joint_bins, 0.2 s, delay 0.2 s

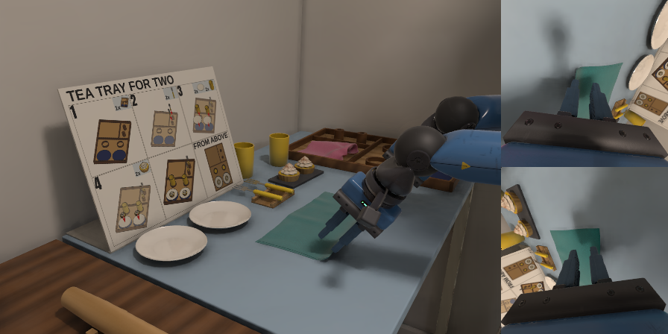R joints -45 -10 101 -29 -71 -32, 414 -31 48, 57 -8 -82, -81 12 -58, 22. L joints 1 -17 106 7 -54 -102, 450 202 38, 56 -9 -82, 81 -12 57, 22. Torso joints 742. Base. Camera 278 885 411, 42 -85 -33, -90 -44 0

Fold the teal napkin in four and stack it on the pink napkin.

131 154 110 136 95 162 160 128 126 134 127 124 129 60 128 128 128 128
